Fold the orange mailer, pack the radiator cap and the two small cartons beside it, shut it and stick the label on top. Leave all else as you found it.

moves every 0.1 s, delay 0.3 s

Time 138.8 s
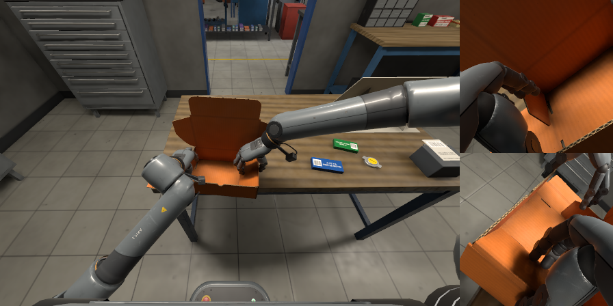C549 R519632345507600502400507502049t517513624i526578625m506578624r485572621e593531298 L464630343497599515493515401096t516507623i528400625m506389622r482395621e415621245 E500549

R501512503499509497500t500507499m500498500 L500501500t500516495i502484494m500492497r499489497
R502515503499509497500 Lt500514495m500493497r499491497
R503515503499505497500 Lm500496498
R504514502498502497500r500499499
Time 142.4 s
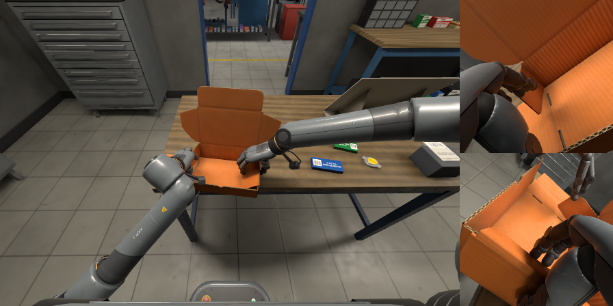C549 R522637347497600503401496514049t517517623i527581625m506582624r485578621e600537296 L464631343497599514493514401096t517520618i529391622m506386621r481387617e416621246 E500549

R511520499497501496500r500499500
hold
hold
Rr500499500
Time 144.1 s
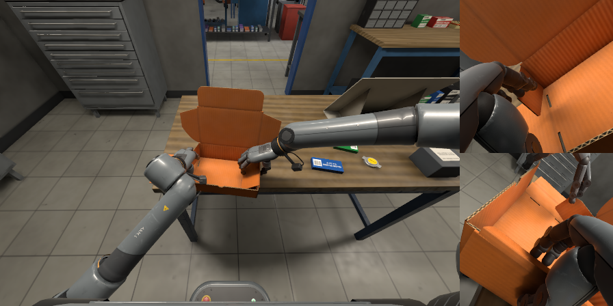C549 R523637347493600503401492514049t516518623i527582625m506583624r485579621e602540295 L465630344497599514493514401096t517519618i529391622m506387621r481387618e416621246 E500549

R497498501499501496500 L498495507496503500500
R497498501499501494500i500499500 L498498508495503500500t500502497
R497498502499501494500r500499500 L499498509494503500500r500499499
R498499502498501494500t500503499 L500498509495503500500
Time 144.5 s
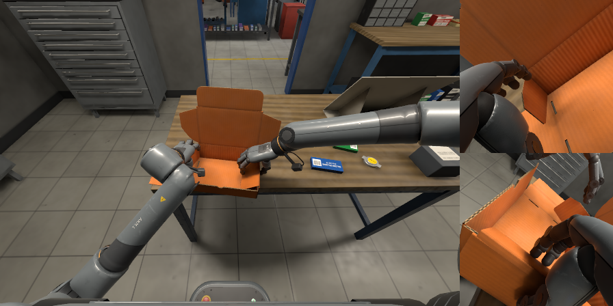C549 R522636346492600503401492514051t516516623i527583625m506583624r485579621e601538293 L464626345497599510491510401096t517533610i531375610m506373611r480374608e416621250 E500549

R498499501498502494500t501504499 L500499505497502500500
R499499501499502494500i500498500
R498498501499501494500t501503500m500499500 L500500500
R499498501499502494500t501506500i500496500m500498500r500499500 L501500500
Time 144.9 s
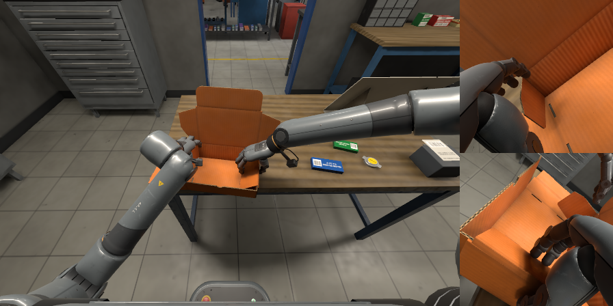C549 R521635347501600500401501516051t516516623i527583625m506584624r485579621e596533296 L464625348497600503486502401096t516535608i531373609m506372610r480372607e417619257 E500549

Rt501510500i500494500m500497500r500498500
Rt500507500i500496500
Rt500507499i500496500m500496500
Rt500505499i500497500m500497500
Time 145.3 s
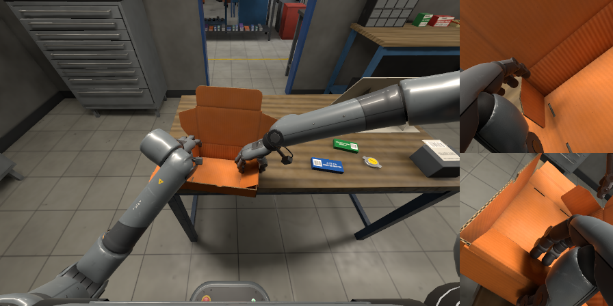C549 R521634347509600499402509519050t517517623i527582625m506584624r485579621e591528299 L465625349498600502486502401096t516535608i531373609m506372610r480372606e418619258 E500549

Rt500504500i500498500m500498500
Rt500502500i500499500
R500500499t500502500i500500499m500499500 L500500499
R500499498t500501500 L499500498
L498500498
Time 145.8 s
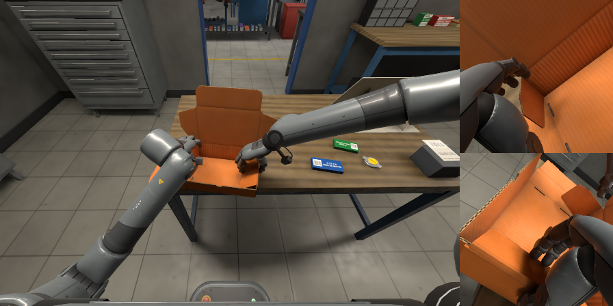C549 R521634347509600499402509519048t516517623i527581625m506583624r485578621e590527299 L465625349498600503486502401096t516535608i531373609m506372610r480372606e417619258 E500549

Ri500501501m500499500
Ri500500501
Rt500501500
Lt500501499i500498499m500498499r500498499
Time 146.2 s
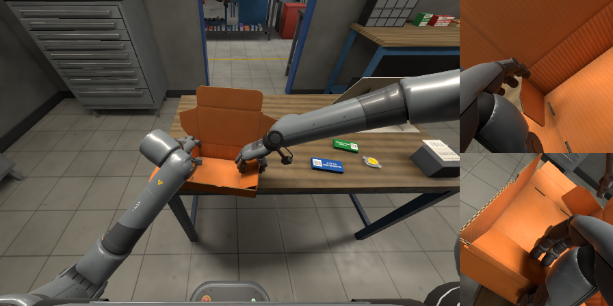C549 R521634347509600499402509519049t516517624i527581624m506583625r485578621e590527299 L464625348498600503486502401096t516535608i531373609m506372610r480372606e417619257 E500549

L499503503499500500500t500502498i500497497m500497497r500497497
L498507507497501501500
L498508507497501501500m500499499
L499507505498500500500
L500506502498500500500
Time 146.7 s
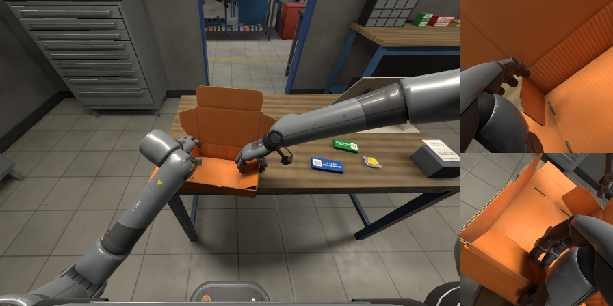C549 R521634347509600499402509519050t516516624i527581625m506583625r485578621e590527299 L464625349497600502486502401096t516535607i532372608m506370609r480371605e417619258 E500549

L500505501498500500500
L500505499
L500504496499500500500
L499506494
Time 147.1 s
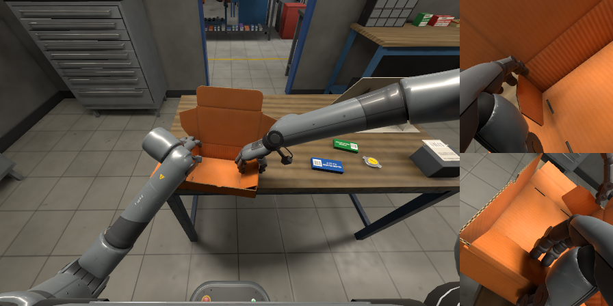C549 R521634347509600499402510519050t516516624i527581625m506583625r485578621e590527299 L463628351497600498485497401096t516536607i532371606m506369608r479369604e418619260 E500549

L499507494501500500500
L499509494503500500500m500505503
L499510494504500500500e493502485
Re497498501 L499511495504500500500m500507504
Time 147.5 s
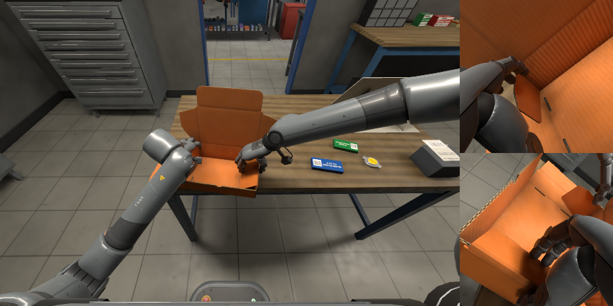C549 R521634347509600499402510519050t516516624i527581625m506583625r485578621e590527299 L463630350497600497485497401096t516536607i532370606m506365605r479369604e417619258 E500549

L499511497505500500500m500508504
L499510498503500499500t501501500m500508505
Lt501500500m500506504
L499511499500500500500m500506504
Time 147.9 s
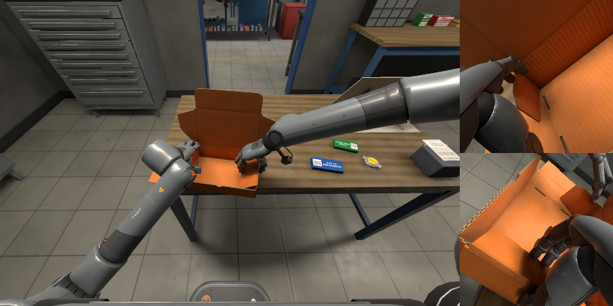C549 R521634347509600499402509519049t516516624i527581625m506583625r485578621e590526299 L463632348497600506485505401096t516537606i532370606m506365605r479369604e415620252 E500549

R500501501 Lt502500500
hold
Li500500501r500501501
L499508501499500500500t501495504i499505505m500507506r501505505
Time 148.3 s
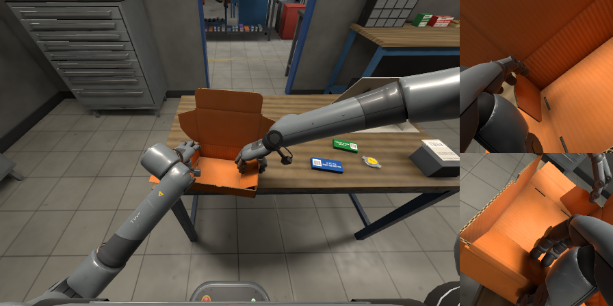C549 R521634347509600499402509519049t516516624i527581625m506583625r485577621e590526299 L463632348498600508485508401096t516537606i532370606m506368607r479369604e414620251 E500549

L500505501498500500500m500506505
L500503502497500500500i499506505r501505504
L500502503496500501500t500495503i499505504m500507505r501505504
L500502504t500496504
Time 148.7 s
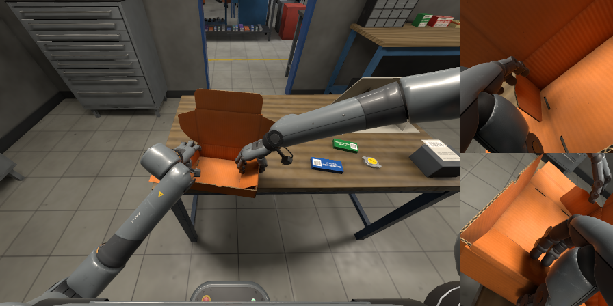C549 R521634347509600499402509519049t516516624i527581625m506583625r485577621e590526299 L463632348498600508485508401096t517537606i532371608m506369608r480371605e414620252 E500549

L501502503497499500500t500497504m500507505
L500503502t500501499m500508505
L500504501497500500500t500498501m500503501r500502502
Lt500494503i500503502m500503501r500504503
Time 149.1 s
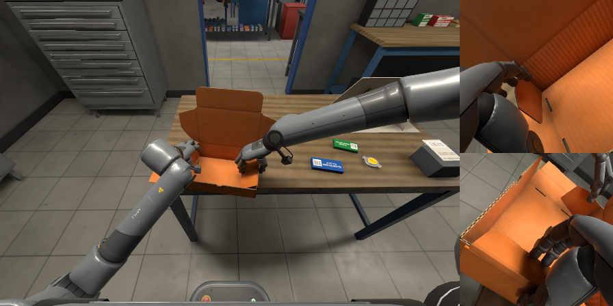C549 R521634347510600499402510519049t516516624i527581625m506583625r485577621e590526299 L463630349497600507485506401096t517533610i531378613m506370610r480377611e415619253 E500549

Lt500493505m500504501
Lm500504502
hold
Li500501500
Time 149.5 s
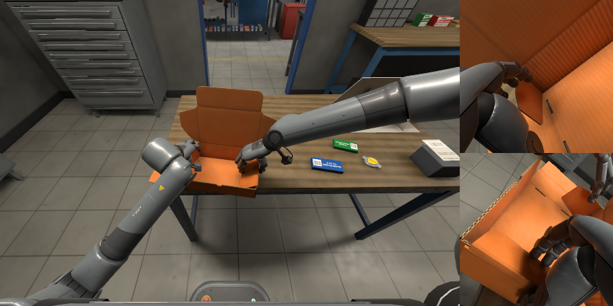C549 R521634347510600499402510519049t516516624i527581625m506583625r485577621e590526299 L463630350497600506486505401096t517532611i531380614m506371610r481380613e415619254 E500549

Lt500497502
hold
L499506499
L499507498497500500500
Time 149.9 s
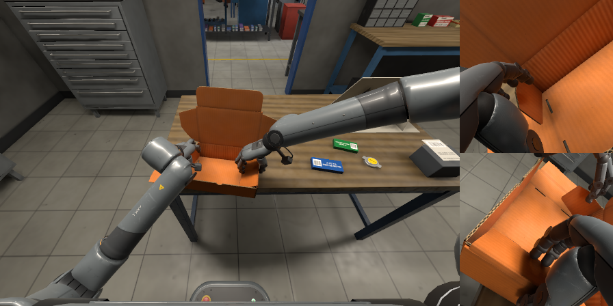C549 R521634347509600499402510519049t516516624i527581625m506583625r485577621e590526299 L463630350497600505486505401096t517528613i530382616m506371610r481382614e415619255 E500549

L499507496
L500507495
L500507495497500500500
L499506496
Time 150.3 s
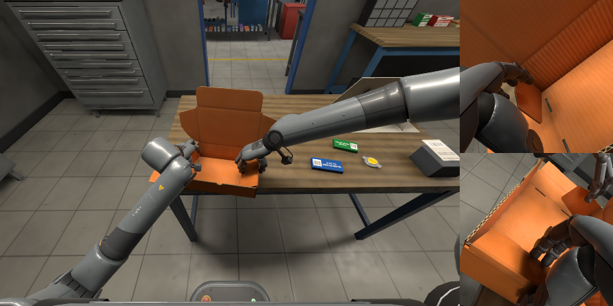C549 R521634347509600499402510519049t516516624i527581625m506583625r485577621e590526299 L463630349497600505486504401096t517527615i530383616m506369609r481382614e415619255 E500549

Rt501501500
hold
L500505500
hold
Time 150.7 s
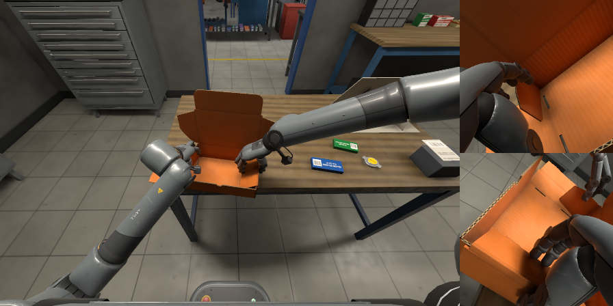C549 R521634347510600499402510519049t516516624i527581625m506583625r485577621e590526299 L463631347498600505486504401096t517526615i530383616m506369609r481382614e415620253 E500549

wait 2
Rt500501500 L500507500499500500500
L500509500502500500500
L500511499503500499500
L499512499503500499500
Lm500504502
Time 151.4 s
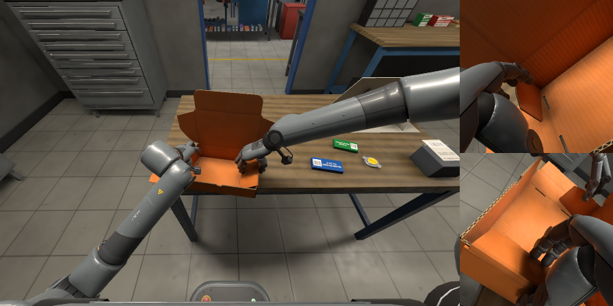C549 R521634347510600499402510519049t517516624i527581625m506583625r485577621e590526299 L463631348498600506486506401096t517527614i530383616m506370609r481382614e415620252 E500549

L499510501501500500500
hold
hold
hold
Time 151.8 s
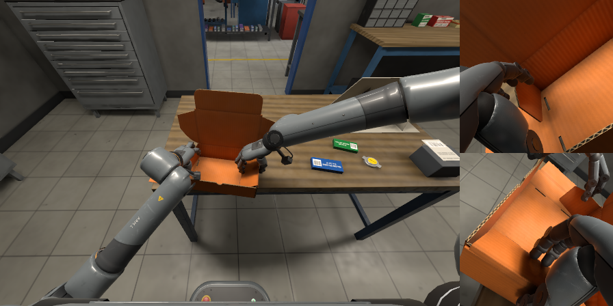C549 R521634347509600499402509519049t517516624i527581625m506583625r485577621e590526299 L463632348499599511486511402096t516527614i530383616m506370609r481382614e414620249 E500549

R499503501499500499500t500507499i500497500m500499500r500499500 L499508500496500500500
R498506501499501499500 L499508499495500501500
R498508501499501499500t500507499i500496500m500498500 L499508500495500501500
R499509501t501508499m500497500r500499500 L500508500
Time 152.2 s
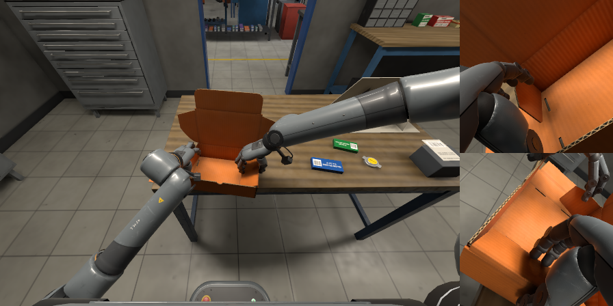C549 R521634347510600499402510519049t517516624i527581625m506583625r485577621e590526299 L463632348499599513486513402096t517527615i530383616m506370609r481382614e414620248 E500549

R499508501499500498500t501510499i500497500r500499500
R499506501t501511498i500497499m500497499r500498500
R500505502500500498500t501512498i500496499m500497499
R500505502t501513498i500496500m500497500r500498500
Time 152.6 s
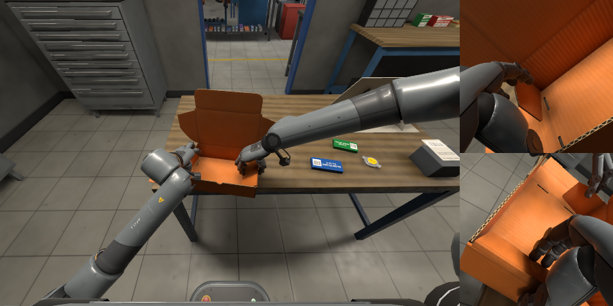C549 R521637347511599498403511520043t516519623i526577625m506580625r485576621e588527301 L463632348498599512486512402096t517526615i530383616m506369608r481382614e414620248 E500549

R499504502t501513498i500496500r500498500
R499505502t501513498i500495500m500498500
R499505502t501515497i500494499m500497499r500498500
R499505503500500501500t501516497i500494499m500496499r500498499
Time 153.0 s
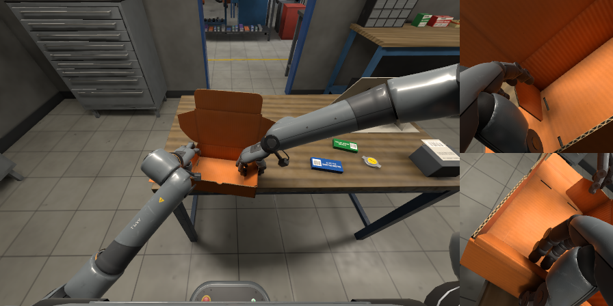C549 R521638347514599497403514520037t516522623i526575625m506577624r485574621e586527302 L463632348498599512486512402096t517526615i530383616m506369608r481382614e414620248 E500549

R499504503t501516497i500494499r500497499
R500503502t501513497i500492498m500496500 Lt500498501i500501501
R500503502500500501500t501513497i499491498m500496500 L499507500m500507504
R500504502t501514496i499490498m500496500r500499500 Lt500497502i500502501
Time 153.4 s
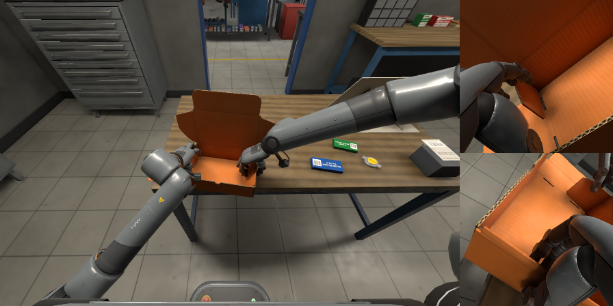C549 R522639347513599497403513520026t516529622i526571624m506573623r485572621e587528302 L463633348498599512486512402096t517526615i530383616m506369608r481382614e414620248 E500549

R500504502t501515496i499490498m500496499r500499500 Lt499500500i500500499m500507504
R501504502500500501500t502516495i499490498m500496499r500499500 Lt500501499i500499499
Rt502517495i499489498m500496499r500498500
R501504502t502518494i499489497m500495499
